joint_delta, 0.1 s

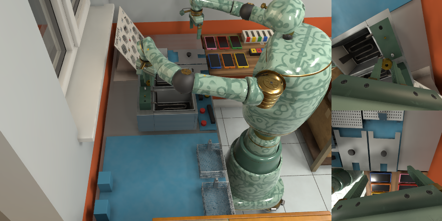R joints 78 38 -60 63 112 -125 19, 588 -340 192, 0 0 -100, 70 -71 0, 110. L joints 104 28 -104 65 133 -102 149, 592 217 236, 0 -1 -100, 99 -14 0, 25. Torso joints 368. Base. Camera 20 1121 1226, 31 -59 -75, -89 -46 -1

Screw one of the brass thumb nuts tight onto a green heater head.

L495481496433510494519475 B500500500
